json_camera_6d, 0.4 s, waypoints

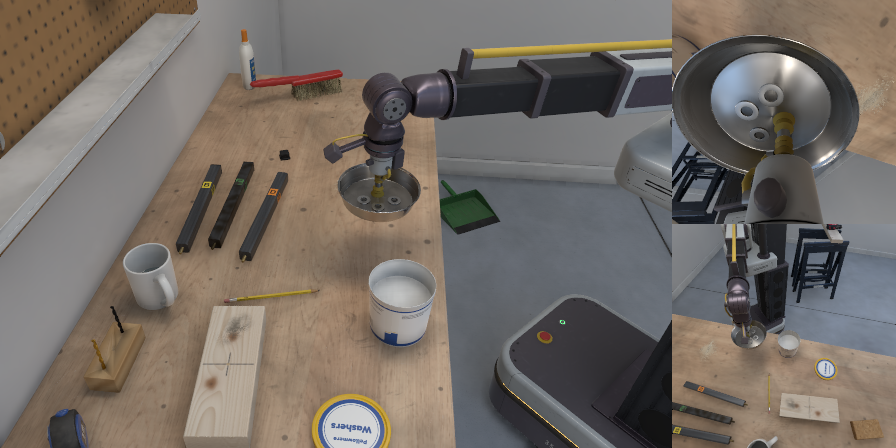R 77 -56 1014, -3 76 65, -53 -56 63, 0. Camera 746, 0 -77 -64
{"arm": {"position": [0.077, -0.056, 1.014], "rotation": [-0.845, 0.329, -0.421, -0.533, -0.563, 0.631], "gripper": 0.000}}

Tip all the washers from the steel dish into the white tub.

{"arm": {"position": [0.064, -0.053, 0.979], "rotation": [-0.832, 0.262, -0.489, -0.495, -0.750, 0.440], "gripper": 0.000}}
